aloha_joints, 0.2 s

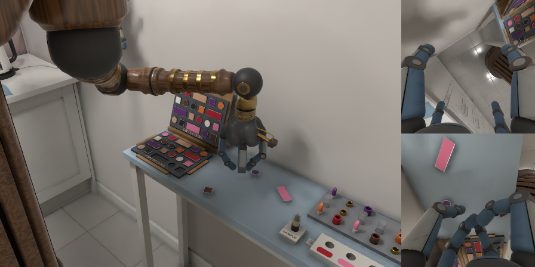R joints -43 62 102 127 122 99 -16, 481 -402 66, 3 2 -100, -38 93 0, 25, tips 0 -23 178, 34 0 132, 0 22 179, 17 0 149. L joints 54 100 -87 110 -80 90 -34, 642 257 328, 0 0 -100, 0 -100 0, 195, tips 0 110 179, 110 0 179, 0 -110 179, -110 0 179. Torso joints 416. Base. Camera -353 -693 709, 76 39 -52, 46 -89 0
[0.948, 1.737, -1.517, 1.919, -1.399, 1.563, -0.596, 1.00, 0.000, 0.110, 0.179, 0.110, 0.000, 0.179, 0.000, -0.110, 0.179, -0.110, 0.000, 0.179, -0.758, 1.079, 1.783, 2.216, 2.128, 1.722, -0.284, 0.13, 0.000, -0.023, 0.178, 0.034, 0.000, 0.132, 0.000, 0.022, 0.179, 0.017, 0.000, 0.149, 0.416, 0.000, 0.000, 0.000]

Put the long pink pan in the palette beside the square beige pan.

[0.948, 1.737, -1.517, 1.918, -1.398, 1.563, -0.597, 1.00, 0.000, 0.110, 0.179, 0.110, 0.000, 0.179, 0.000, -0.110, 0.179, -0.110, 0.000, 0.179, -0.623, 1.066, 1.738, 2.152, 2.108, 1.718, -0.441, 0.13, 0.000, -0.022, 0.179, 0.035, 0.000, 0.132, 0.000, 0.022, 0.179, 0.017, 0.000, 0.149, 0.416, 0.000, 0.000, 0.000]
